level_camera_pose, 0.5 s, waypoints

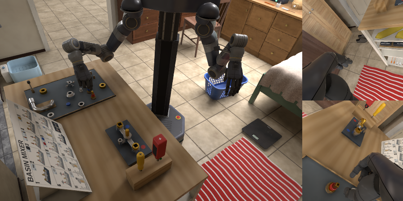R -318 748 868, 0 100 -1, 56 -1 -83, 13, tips 15 27 125, 15 66 126, 6 43 74, -10 40 66, -21 39 60. L 429 676 825, 0 100 0, 13 0 99, 96, tips 15 12 123, 21 -106 124, 4 -106 125, -13 -107 122, -28 -104 102. Base. Camera 1693, 3 70 72, 100 -4 0
R420687467500600499556499417013t500500500i500500500m500500500r500500500l500500500 L607669456500600500513500599096t500500500i500500500m500500500r500500500l500500500 B500500500

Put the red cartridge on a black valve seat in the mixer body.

R422699470500600501554500416013l500501500
